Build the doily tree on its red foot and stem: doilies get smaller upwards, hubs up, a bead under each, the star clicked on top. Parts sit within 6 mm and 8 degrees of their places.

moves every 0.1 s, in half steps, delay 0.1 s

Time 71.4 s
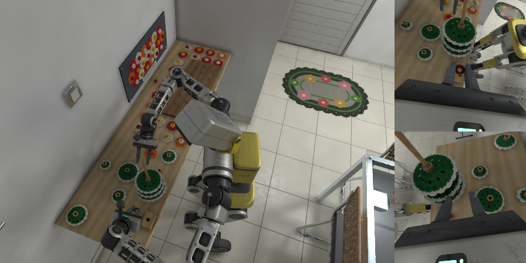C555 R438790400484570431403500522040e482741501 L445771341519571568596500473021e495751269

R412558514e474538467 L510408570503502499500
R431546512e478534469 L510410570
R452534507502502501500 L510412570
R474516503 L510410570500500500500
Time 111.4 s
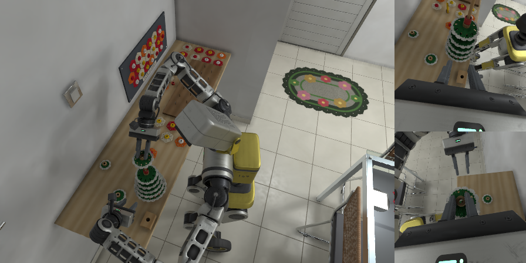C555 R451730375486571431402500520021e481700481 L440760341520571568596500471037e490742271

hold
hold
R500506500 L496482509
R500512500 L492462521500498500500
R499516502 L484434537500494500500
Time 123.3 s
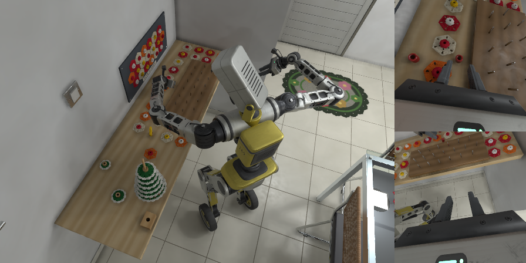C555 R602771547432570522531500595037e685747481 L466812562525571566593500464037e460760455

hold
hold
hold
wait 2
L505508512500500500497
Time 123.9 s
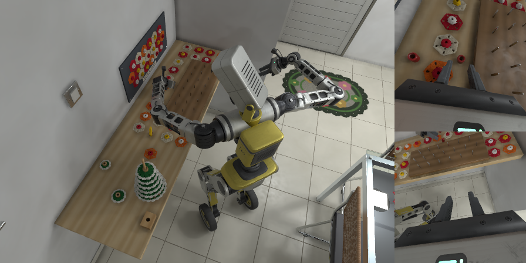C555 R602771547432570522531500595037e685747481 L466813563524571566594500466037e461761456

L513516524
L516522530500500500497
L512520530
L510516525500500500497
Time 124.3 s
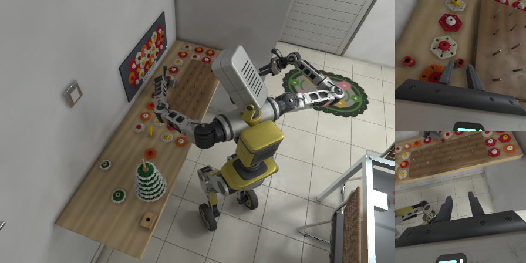C555 R602771547432570522531500595037e685747481 L468816567524571566594500466031e466762461

L507510517
L504506511500500500497
hold
L501500503500500500497
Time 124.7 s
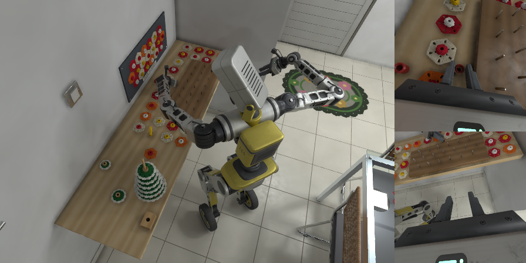C555 R602771547432570522531500595037e685747481 L469818571524571566594500466025e473763466

hold
L502500501500500500497
L500500500
L499496497
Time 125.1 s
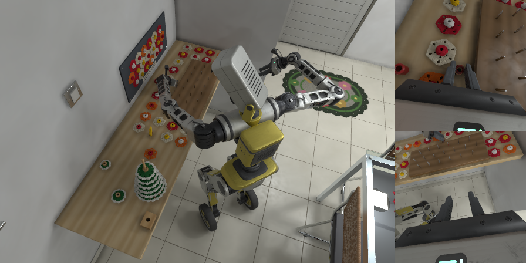C555 R602771547432570522531500595037e685747481 L470818571524571566594500466022e474763467

L496486494500500500497
L491460482
L489434468
L496416458e426454443
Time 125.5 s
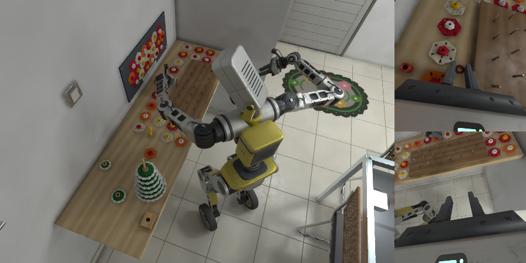C555 R602771547432570522531500595037e685747481 L468813569524571566594500466022e469762464

L508410453e434448445
L521406453e446446446
L529404452e457448452
L529414456e469454464
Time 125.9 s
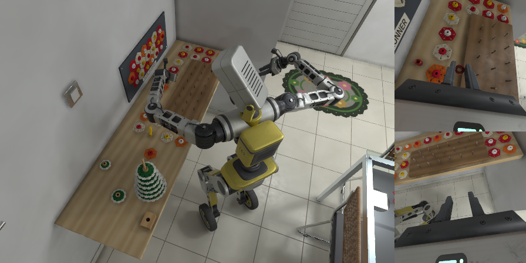C555 R602771547432570522531500595037e685748481 L471793559524571567594500466022e455752452

L525428463e478460469
Re500502500 L526436470500502500500e485432477
L523446476e495394484
R500500500 L513456478e503392486
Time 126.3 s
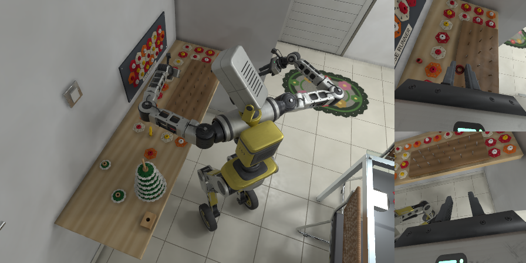C555 R602771547432570522531500595037e685748481 L476778551524571567594501465022e449740444

L507464481e507418486
L507466481498500499500e509438487
L512466481e509446487
L517450475e513436479
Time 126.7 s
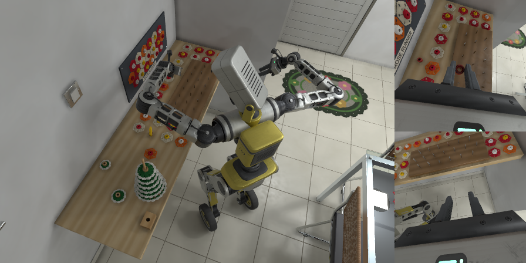C555 R602771547432570522531500595037e685748482 L478770547524571566594500466022e450721441

L525426463e521414466
L530406453e528406454
L532400449e530414448
L532402449e530428448
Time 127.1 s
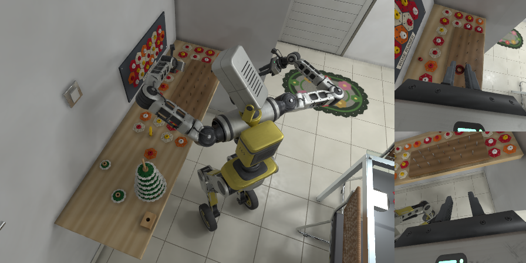C555 R602771547432570522531500595037e685748482 L484753539524571567594500466022e454704434

L533402452e531436446
L533402452e530444448
L531404451e530452448
L528418458e529464456
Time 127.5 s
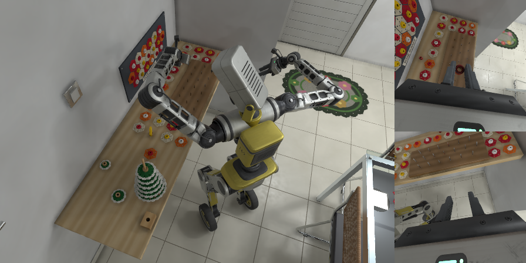C555 R602771547432570522531500595037e685748482 L490732528524571566594500466022e461690423

L520440470e521476470
L511462483
L505482494
L501494498
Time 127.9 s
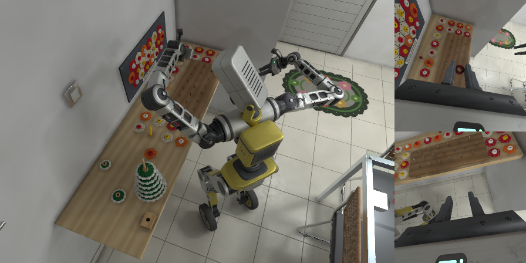C555 R602771547432570522531500595037e685748482 L494721522524571566594500466022e466684415

hold
L500500500
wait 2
B500500502
B500500509
B500500518
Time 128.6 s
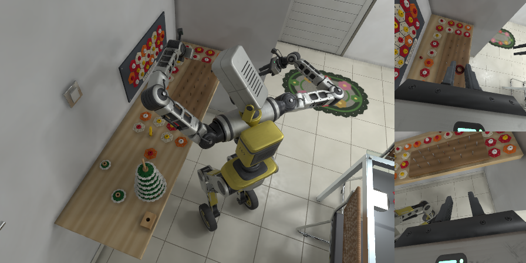C555 R602771547432570522531500595037e685748482 L494720522524571566594500466022e466684415

B500500528
L498500499 B499500538
R497500501 B499500546
B499500554
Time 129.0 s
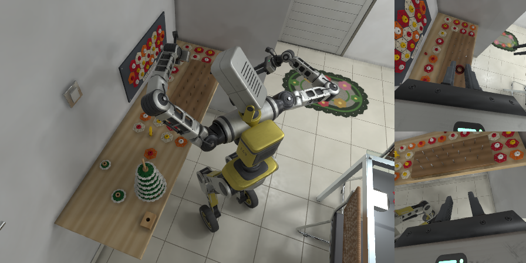C555 R592771549431570516523500597037e680748490 L487720516519571568596500473022e467684407

L498500499 B500500561
B500500568
L499500497500498500500 B499500573
B499500577
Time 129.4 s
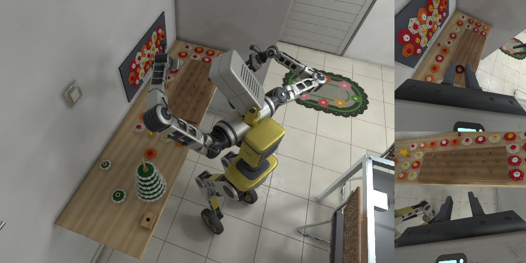C555 R569771550429570504506500600037e667748509 L472720499507571570600500491022e471685388

B499500579
R498500499 B499500581
B499500582
B499500582
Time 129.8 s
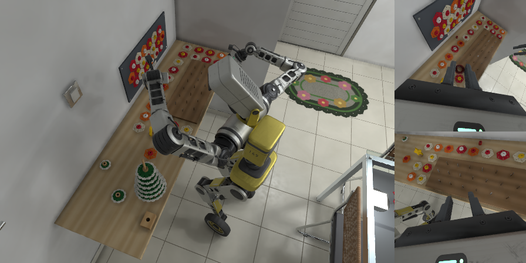C555 R540771546430570487482500598037e644748529 L457720473489571570599500515022e483684365

B500500580
B500500577
B499500573
B499500567
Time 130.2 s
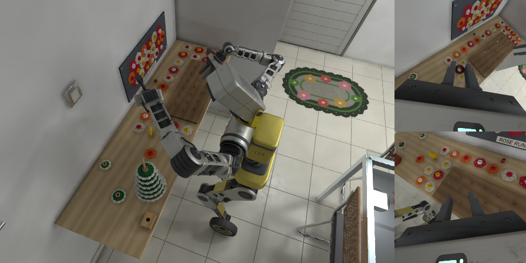C555 R511771535435570471459500591037e617748543 L448720445473571565593500538022e499684346

B499500561
R501500503 L499500502 B500500554
B500500546
B500500538
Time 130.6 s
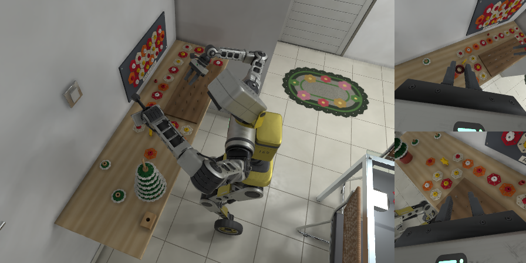C555 R492771522442570459443500582037e594748549 L447720421461571559584500554022e515684334

L501500503 B499500529
R502500501 B499500519
B500500509
R502500501 L499500502500502500500
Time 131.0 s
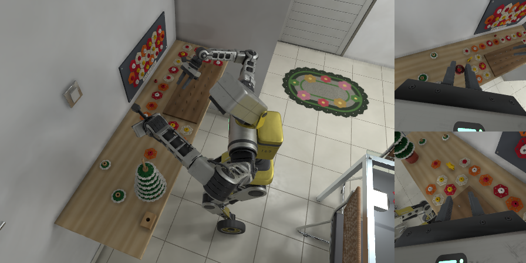C555 R483771514446570454436500577037e583748551 L447720410456571555579500562022e523684329

hold
hold
hold
hold
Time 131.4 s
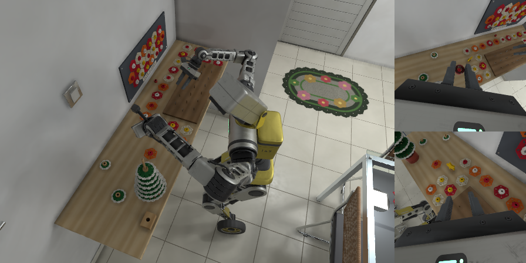C555 R483771514446570454436500576037e583748551 L447720410457571556579500561022e523684329

R493506510500502500500 L513508487500506500500
R483514525500506500500 L530516468500514500500e502542447
R465530547500512500500 L550528445500524500500e503578414
R447544570502518501500 L564538427500530500500e509604402
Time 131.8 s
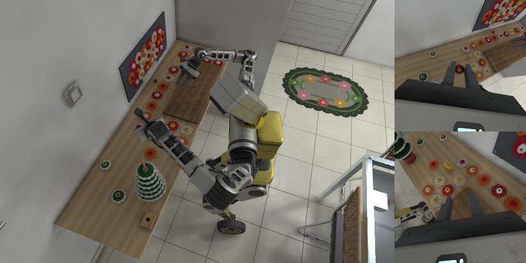C555 R481773518444570456438500578037e582747551 L452723405460571558583500556022e523688324

R438552583502520501500 L572542420500534500500e520616407
R437552585500522500500 L571544421500534500500e531608424
R436552587500522500500 L564558431500530500500
R436552587500522500500 L552570445500526500500
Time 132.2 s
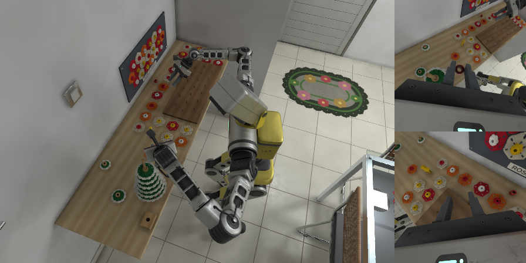C555 R468784535439570464450500587037e575744552 L466732389474570566594501535022e528711305

R436554587500522500500 L532568467499516497500
R436554587502522501500 L513554487
R438552588502524501500 L504532497498502499500
R438552588500524500500 L500514500
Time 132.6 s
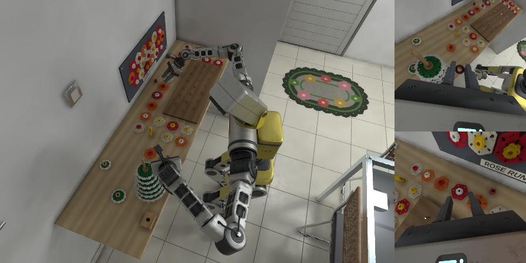C555 R454795553434571474464500593037e562740553 L472745383481571568597500526022e533724298

R437552585500522500500
R440548580502520501500
R453538562502516501500
R468526542500512500500
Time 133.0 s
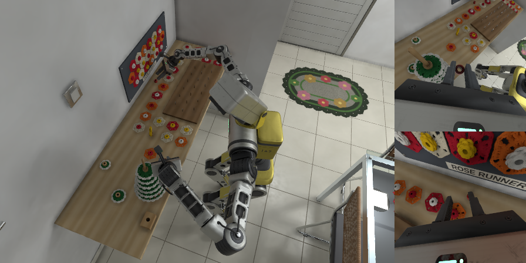C555 R442805571431571485478500598037e543741550 L472746383482571568597500526022e533725298

R482512522
R493504510
hold
hold
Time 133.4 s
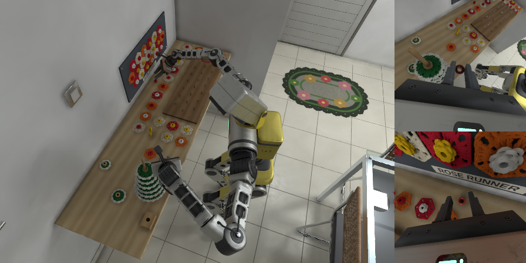C555 R439808575431571487482500598037e536744548 L472745383482571568597500526022e533725298

R498502499
hold
R500500500
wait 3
R495516497
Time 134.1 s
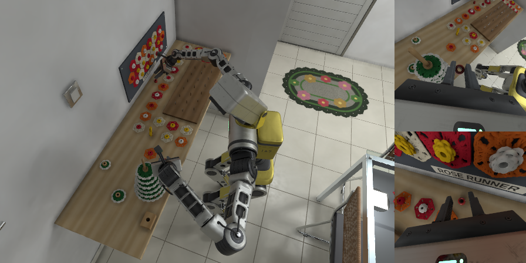C555 R439808575430571487482500598037e535744547 L472745383482571568597500526022e533725298

R490532493500502500497
R488540492
R492536494500500500497
R495530497
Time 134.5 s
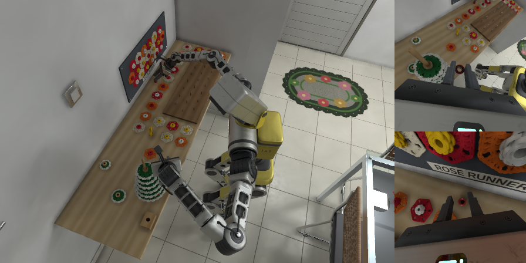C555 R437813574430571488483500599034e533747546 L472745383482571568597500526022e533725298

R496522498500500500497
R498512499
R500506500500500500497
hold
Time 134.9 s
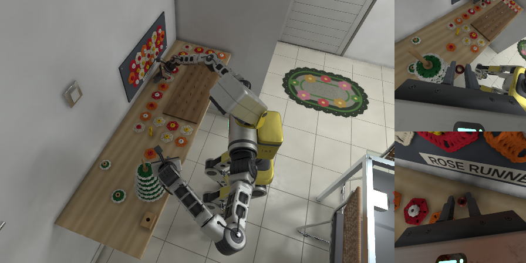C555 R436818573430571488483500598028e530751544 L472745383482571568597500526022e533725298

R500500500500500500497
R500500500
R500500500502500501497
hold
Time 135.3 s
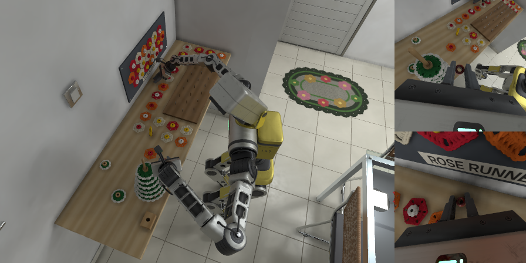C555 R436819573430571488483500598022e530751544 L472745383482571568597500526022e533725298

R502498501500500500497
R502480501
R500458500e511470510
R506434492500496500500e523452516
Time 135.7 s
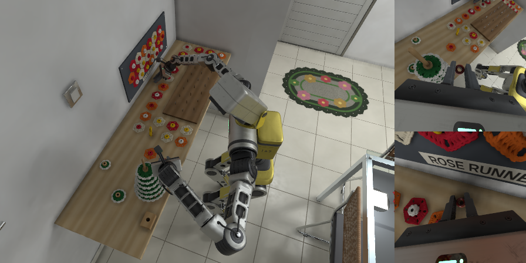C555 R437817574430571488483500598020e531750545 L472745383482571568597500526022e533725298

R513418482500492500500
R531416460500482500500
R548422439500472500500
R556424428500466500500
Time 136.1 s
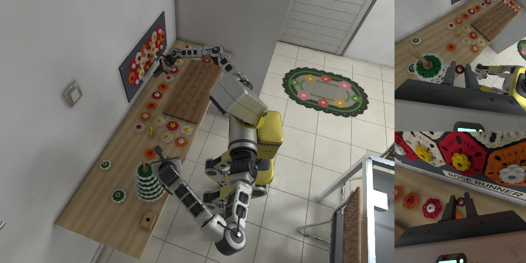C555 R440801569431571483476500597020e540740549 L472745383482571568597500526022e533725298

R557426426498466499500
R558426424498466499500
R558426424498464499500
R560426425500464500500
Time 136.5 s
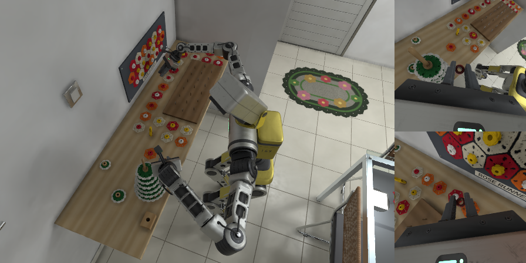C555 R452785554437571467454500589020e556737553 L472745383482571568597500526022e533725298

R560426425500464500500
R560426425500464500500
R558426424498464499500
R558426424498464499500
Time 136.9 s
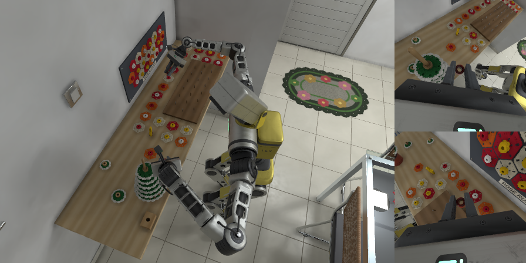C555 R465770538447571453433499574020e565738553 L472745383482571568597500526022e533725298

R560426425498464499500
R559428427500464500500
R555432431499466497500
R542448447499474497500
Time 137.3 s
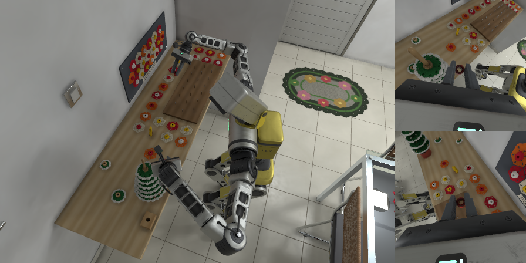C555 R477754522460571441417499555020e567739553 L472745383482571568597500526022e533725298

R527464464498482499500
R514482480
R507492490500496500500
R504498497500498500500
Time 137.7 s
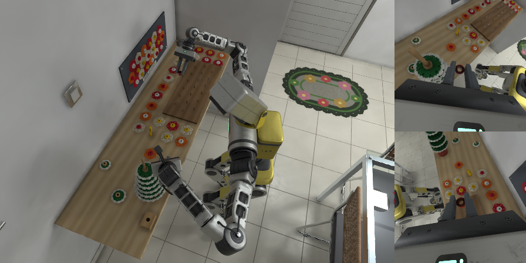C555 R484746514469571436410500543020e566737553 L472745383482571568597500526022e533725298

hold
hold
hold
B500500505
B500500514
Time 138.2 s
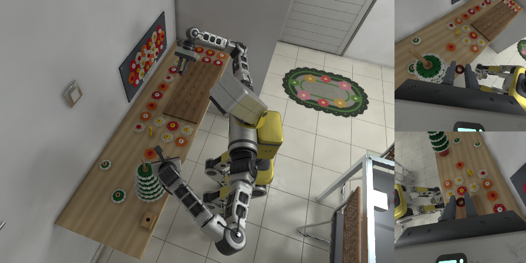C555 R484746514470571436409500542020e566737553 L472745383482571568597500526022e533725298

B500500525
R498500499 L499500497 B500500534
B500500544
R498500499 L501500498 B500500552
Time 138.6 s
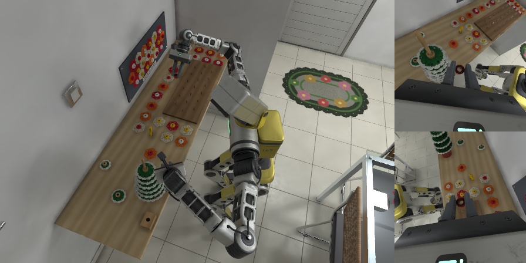C555 R477746506475571434406500535020e557737553 L475745375476571566594500534022e542725296

R499500497 B500500560
B500500567
B500500572
B500500576
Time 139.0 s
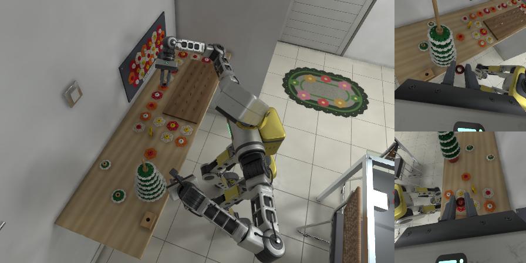C555 R463746487488571430401500517020e535737548 L486745358464571561586500551022e564725292

B500500579
L501500498 B500500582
B500500582
B500500581
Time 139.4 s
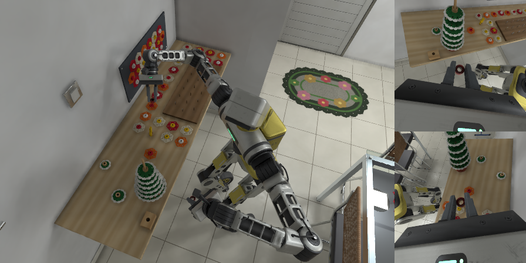C555 R451746459505571429400500493020e506737536 L504745339451571551572500569022e595725294

B500500579
B500500576
B500500571
L499500502 B500500565
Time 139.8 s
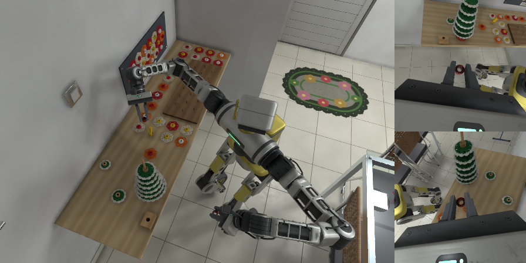C555 R445746430521571433405500470020e481737518 L525745325440571538554500584022e624725303

B500500558
B500500550
B500500541
B500500531
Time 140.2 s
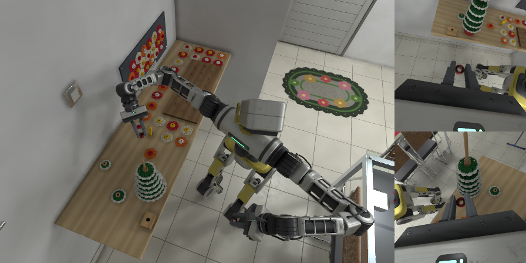C555 R446746409532571437411500455020e466737500 L541745319435571528539500592022e644725315

R499500502 L497500501 B500500522
B500500512
R498500504 B504500504
B515500500
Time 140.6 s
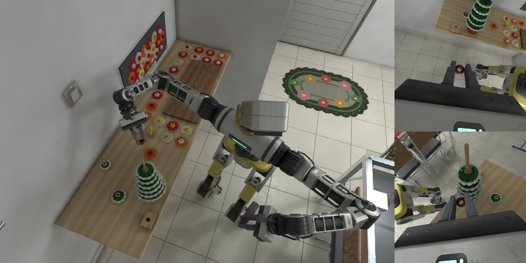C555 R447746402535571439413500450020e461737492 L547745318433571524534500594022e652725320

R498500499 B530500499
B544500500
B554500501
B557500501
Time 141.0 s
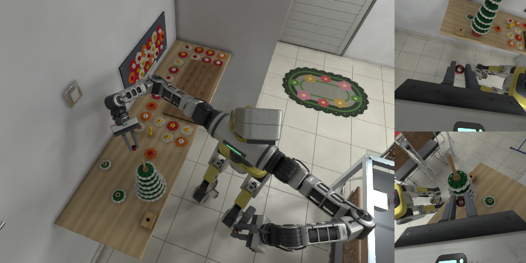C555 R437746392535571439413500450020e454737484 L538745307433571524534500594022e644725311

B554500500
B546500500
B533500500
B517500501
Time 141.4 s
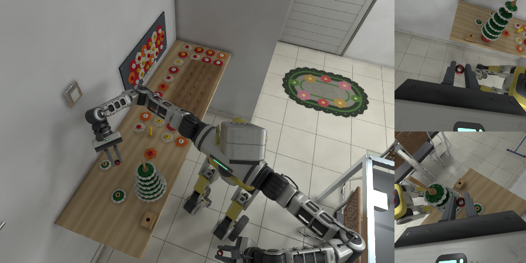C555 R423746375535571439413500450020e439737466 L524746290434571524534500594022e630725294

B504500498
L503498504 B499500490
B499500479
B501500469
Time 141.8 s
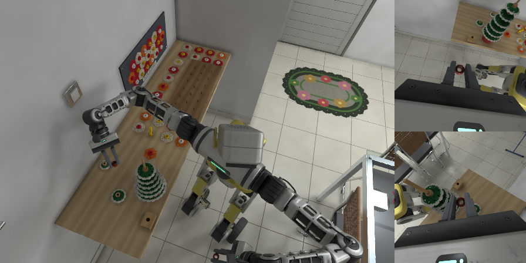C555 R422746376534571438413500451020e437737464 L520745289434571525536500593022e626725290

R499500502 L497500501 B502500460
B502500451
B503500443
B503500436
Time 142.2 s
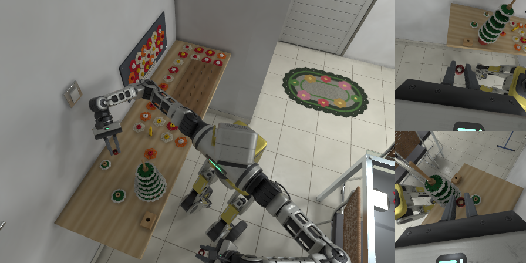C555 R420746392526571434407500463020e445737476 L507745293438571533547500588022e613724281

B503500430
B503500425
R501500503 L499500502 B503500421
B503500419
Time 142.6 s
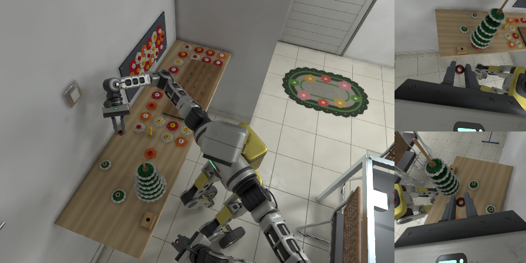C555 R422746418511571430401500484020e464737494 L485745303446571546565500576022e588724269

L500500500500502500500 B503499418
B503499419
B503500421
B503500425
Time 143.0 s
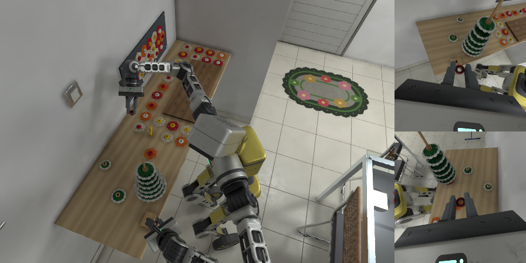C555 R430746447494571429400500508020e490737511 L464745320460571558582500557022e556724262

B503500429
B503500434
B502500441
B502500449
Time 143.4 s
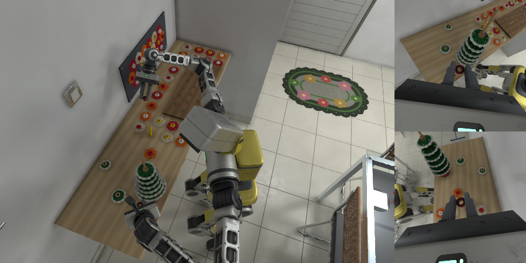C555 R443746469480571432404500528020e515737519 L450745337472571565592500539022e526724262

R498500499 B502500458
B501500467
R499500497 L501500498 B501500477
R501500498 B501500487
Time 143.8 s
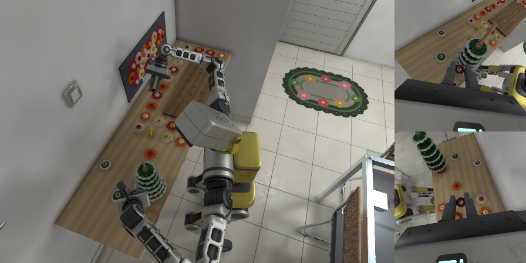C555 R452746480472571435408500539020e531737522 L444745349480571568596500528022e509724265

R499500497 L499500497500498500500
L499500497
hold
hold
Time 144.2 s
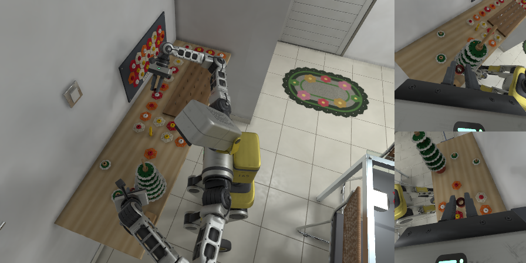C555 R453746480471571435409500541020e534737522 L443745349480571568596500528022e506725266

hold
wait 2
L502496505500504500500
L504490515500512500500
L508478533500524500500
